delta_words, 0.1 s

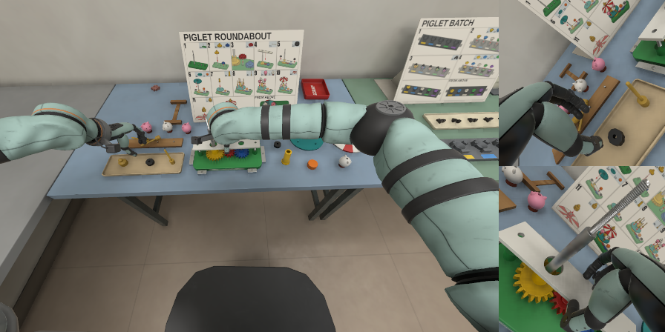R -74 455 379, -5 100 -4, -4 3 100, 22, tips 14 15 91, 14 62 92, 5 37 53. L -343 426 346, 0 100 0, -15 0 -99, 35, tips 13 -15 104, 20 -63 105, 5 -64 105. Base. Head 1 46. Camera 518, 0 84 54, 100 0 0

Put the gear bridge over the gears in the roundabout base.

R down 1 tipaway 0 close 15t501512497i501489497m500500499 L right 0 open 1t500500500i500500500m500501500 B500500500
